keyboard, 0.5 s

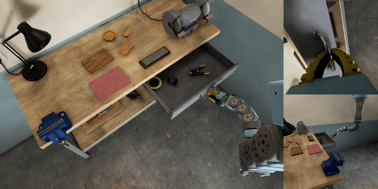R 451 1180 618, -48 60 64, 37 80 -48, 0. Base. Camera 1222, -2 88 47, 100 2 0

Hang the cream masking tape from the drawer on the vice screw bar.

> d13 f1 s18 z29
